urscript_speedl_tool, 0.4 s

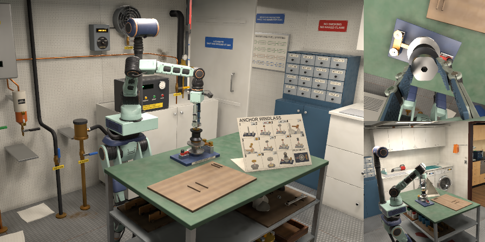R 98 560 1935, 1 100 -2, -28 -1 -96, 51. Base. Camera 1640, 1 28 96, 100 -3 0

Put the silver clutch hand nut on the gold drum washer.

speedl(in_tool([0.001, 0.000, 0.020, 0.01, 0.01, 0.07]), a=5)
rq_move(178)
set_base([0.000, 0.000, 0.000])
